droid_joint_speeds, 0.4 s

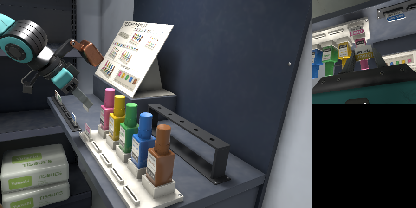R joints 6 -21 128 31 39 -47, 567 23 930, 61 27 -74, -39 92 1, 49. Camera 650 -708 1165, 17 94 -31, 98 -15 9

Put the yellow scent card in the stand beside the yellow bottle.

[0.32, 0.24, 0.06, 0.41, -0.06, -0.67, 0.65]
